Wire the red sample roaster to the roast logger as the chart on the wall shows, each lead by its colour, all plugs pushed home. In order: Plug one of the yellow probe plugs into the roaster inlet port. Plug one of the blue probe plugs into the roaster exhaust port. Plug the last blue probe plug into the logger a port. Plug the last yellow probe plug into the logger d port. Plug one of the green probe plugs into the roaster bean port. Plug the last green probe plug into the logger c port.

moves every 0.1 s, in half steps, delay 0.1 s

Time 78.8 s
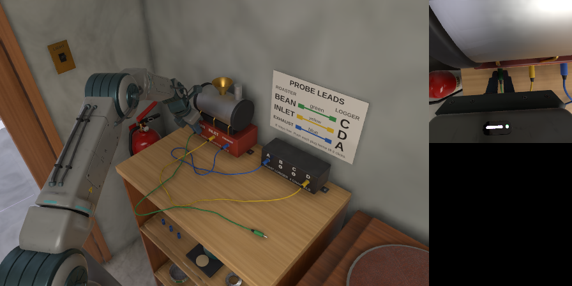C539 R472683500529591529571500430011e438587408

hold
R500498500
R498498499
R497498497501500498500
hold
R498500499
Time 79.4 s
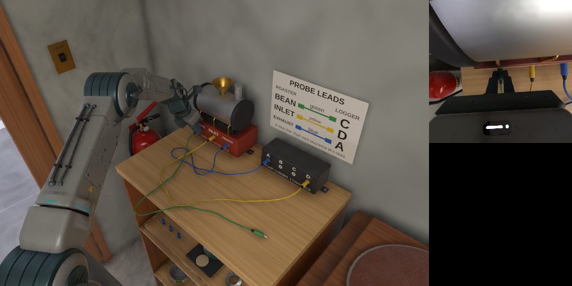C539 R472683500529591530571500430011e437587408

R500500500
hold
hold
R500500500500498500514
hold
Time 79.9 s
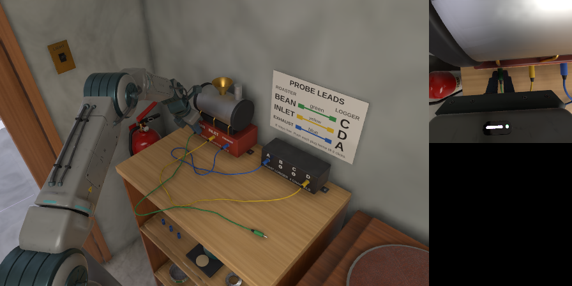C539 R472683500529591529571500430011e437587408

hold
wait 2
R502498501
R500488496500502500500
R492472488
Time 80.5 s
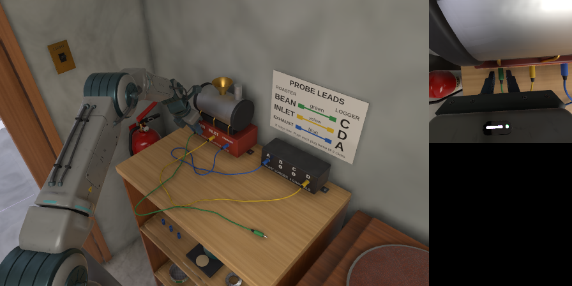C539 R471683501529591530572500430025e437587408

R493454471
R503444444500502500500
R518452420500512500500
R532474409500522500500
